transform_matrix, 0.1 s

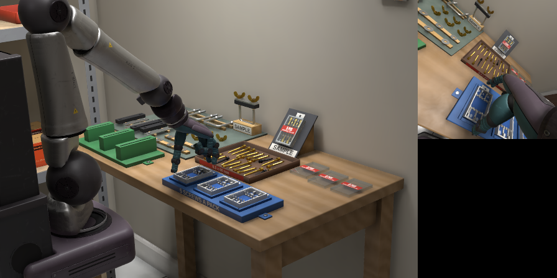R 421 56 56, -5 -3 -100, 100 -3 -5, 96, tips 15 -12 123, 24 104 125, 7 106 125, -10 40 66, -22 39 59. Base. Camera -537 -1192 653, 60 74 -32, 77 -64 -4
matrix: 0.028 0.998 -0.049 0.421 0.999 -0.030 -0.028 0.056 -0.029 -0.048 -0.998 0.056; gripper: 0.096; thumb: 0.015 -0.012 0.123; index: 0.024 0.104 0.125; middle: 0.007 0.106 0.125; ring: -0.010 0.040 0.066; little: -0.022 0.039 0.059
base: 0.000 0.000 0.000

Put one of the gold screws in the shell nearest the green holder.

matrix: 0.028 0.998 -0.048 0.421 0.999 -0.029 -0.027 0.057 -0.028 -0.047 -0.998 0.076; thumb: 0.015 -0.013 0.123; index: 0.024 0.106 0.125; middle: 0.007 0.107 0.125; little: -0.021 0.039 0.060
